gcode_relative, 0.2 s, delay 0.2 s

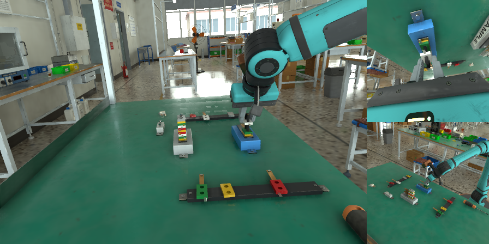R 661 -285 83, 11 -55 -83, 98 19 0, 21. Base. Camera 714 396 314, 18 -93 -33, -98 -17 -6

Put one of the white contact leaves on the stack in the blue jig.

G91 G1 X-0.1 Y-0.1 Z-2.6 A0.0 B0.0 C0.0 S15.5
